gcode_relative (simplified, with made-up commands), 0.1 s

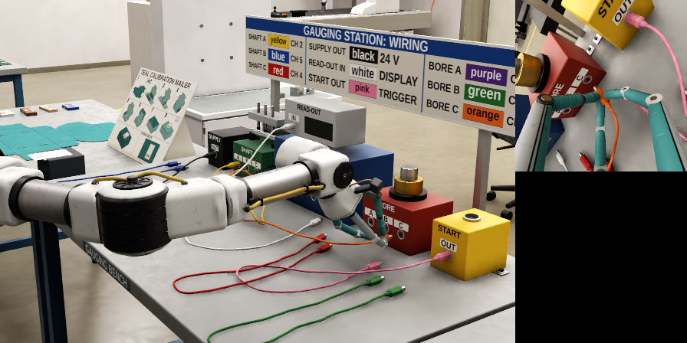R 835 -346 900, 71 21 -68, -65 -19 -74, 7, tips 0 -8 197, 12 5 198, -9 4 198. Base. Camera 62 -1521 1447, 38 88 -28, 92 -40 -1

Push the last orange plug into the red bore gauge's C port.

G91 G1 X0.0 Y0.0 Z0.0 A0.0 B0.0 C0.0 S13.1
